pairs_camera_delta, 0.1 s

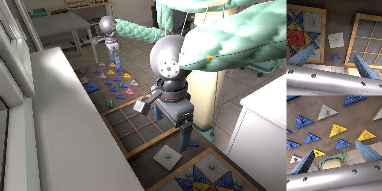R -166 -197 987, 7 79 61, -42 -53 74, 110. L 71 94 450, 7 79 61, -42 -53 74, 110. Base. Camera 502, -7 -79 -60

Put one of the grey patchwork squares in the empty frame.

R: position x=+0 y=+0 z=+0 | L: position x=+1 y=+9 z=+9 rotation rx=+0.1 ry=+0.6 rz=+0.4 grip=-40 | base forward=+0 left=+0 turn_left=+0.0
